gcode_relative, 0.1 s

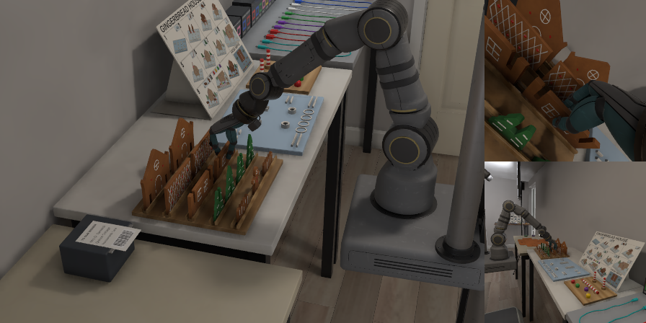R 499 -40 891, 0 0 -100, 100 0 0, 5, tips 12 28 105, 18 46 106, 3 46 106. Base. Camera 52 1358 1734, 24 -83 -51, -96 -26 -2

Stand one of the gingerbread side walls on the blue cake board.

G91 G1 X0.0 Y0.1 Z5.3 A0.0 B0.0 C0.0 S0.0
M100 (thumb) 0.9 4.1 -1.9
M100 (index) -1.0 -2.7 -1.2
